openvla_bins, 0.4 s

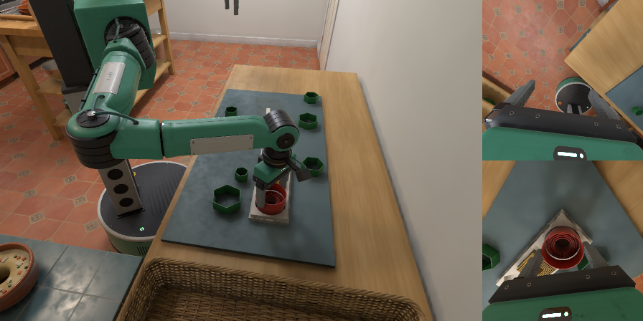R 83 89 767, -1 74 67, -71 47 -53, 81. L -48 -751 1412, 0 75 66, 39 61 -69, 110. Base. Camera 1448, 0 -75 -66

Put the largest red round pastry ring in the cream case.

128 134 133 128 128 128 174 128 128 128 128 128 128 255 128 128 128
